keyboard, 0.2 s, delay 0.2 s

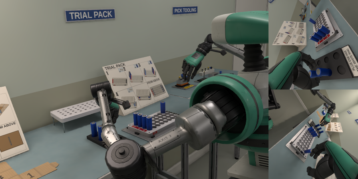R 272 327 1313, -24 94 24, -72 0 -69, 31, tips 15 24 124, 24 70 125, 6 70 126, -10 41 66, -21 39 59. L -135 428 994, -30 94 14, -41 1 -91, 32, tips 15 -23 124, 24 -70 126, 6 -70 125, -10 -41 66, -22 -39 59. Base. Camera 529, -2 27 96, 100 6 0

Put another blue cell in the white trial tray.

R> x1 L> f9 x26 thumb 0 1 0 index 0 4 0
